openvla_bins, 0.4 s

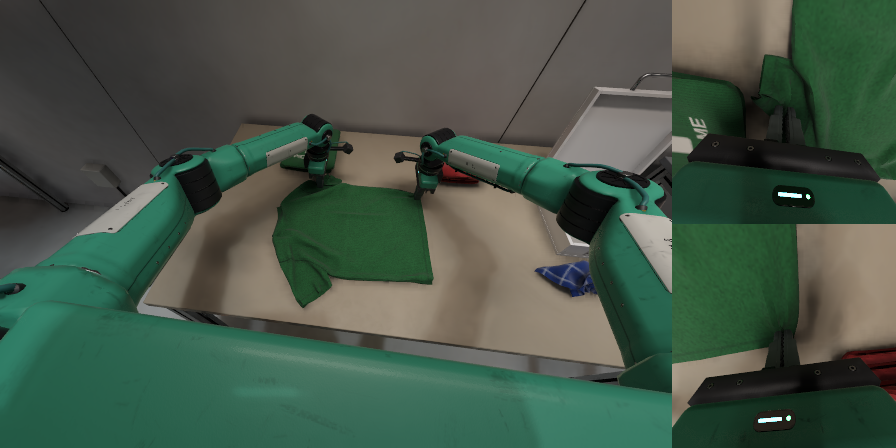R 270 -95 869, 0 56 83, 8 -83 56, 2. L -53 -141 900, 0 57 82, -13 82 -56, 6. Base. Head 8 55. Camera 1475, 0 -57 -82

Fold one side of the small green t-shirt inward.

128 129 128 128 128 128 2 127 128 128 128 128 128 18 128 128 128 128 128
